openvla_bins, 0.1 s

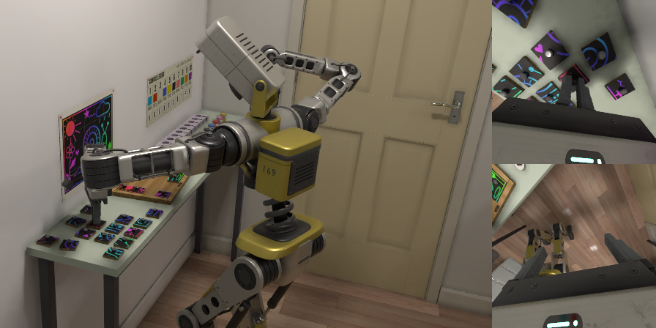R 63 -185 2094, -9 92 39, 65 -25 72, 110. L -451 164 1758, -8 92 39, -40 -39 83, 11. Base. Camera 904, 9 -92 -39

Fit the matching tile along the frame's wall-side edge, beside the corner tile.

128 128 128 128 128 128 255 128 125 126 128 128 128 1 128 128 128
